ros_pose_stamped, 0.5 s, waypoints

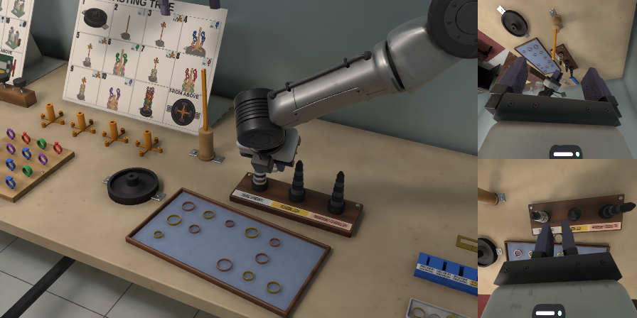R 91 -231 123, 59 -2 -81, -3 -100 0, 17. L 279 13 319, -20 -18 -96, 67 -74 0, 94. Base. Camera -669 -430 670, 77 27 -57, 34 -94 0
right_pose: {position: {x: 0.0913, y: -0.2308, z: 0.1234}, orientation: {x: 0.951, y: -0.013, z: 0.308, w: 0.006}}
right_gripper: {position: 0.0170}
left_pose: {position: {x: 0.2789, y: 0.0133, z: 0.3192}, orientation: {x: 0.924, y: 0.357, z: -0.127, w: 0.049}}
left_gripper: {position: 0.0940}
base: {forward: 0.0000, left: 0.0000, turn_left: 0.000}

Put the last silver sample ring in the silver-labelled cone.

right_pose: {position: {x: 0.1388, y: -0.1910, z: 0.1359}, orientation: {x: 0.951, y: -0.013, z: 0.309, w: 0.005}}
right_gripper: {position: 0.0144}
left_pose: {position: {x: 0.2790, y: 0.0133, z: 0.3193}, orientation: {x: 0.924, y: 0.357, z: -0.127, w: 0.049}}
base: {forward: -0.0001, left: 0.0001, turn_left: 0.000}
